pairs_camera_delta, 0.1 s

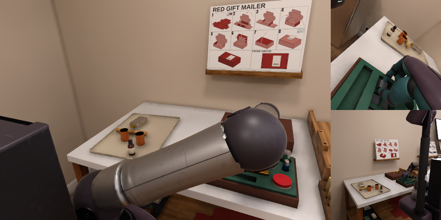R 178 175 773, -8 89 45, -89 -27 36, 6, tips 15 33 124, 15 63 125, 6 45 63, -10 42 56, -22 41 51. Base. Camera 521, -7 -92 -39

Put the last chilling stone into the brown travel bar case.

position x=-2 y=-2 z=+0 rotation rx=-2.0 ry=+1.8 rz=-3.9 grip=-6 thumb thumb_x=+0 thumb_y=+6 thumb_z=-2 index index_x=+0 index_y=-5 index_z=-1 middle middle_x=+0 middle_y=+0 middle_z=+0 ring ring_x=+0 ring_y=+0 ring_z=+0 little little_x=+0 little_y=+0 little_z=+0 | base forward=+0 left=+0 turn_left=+0.0
